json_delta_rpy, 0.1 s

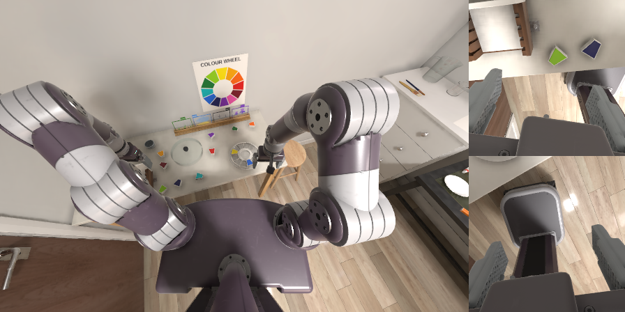R 320 -141 1044, 0 0 -100, 0 -100 0, 94. L 323 433 1041, 0 0 -100, 0 -100 0, 94. Base. Head 0 60. Camera 9 1 1671, 50 0 -87, 0 -100 0

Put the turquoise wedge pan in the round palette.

{"right": {"position": {"x": -0.3, "y": -0.2, "z": -2.4}}, "left": {"position": {"x": -0.3, "y": -0.2, "z": -2.0}}}
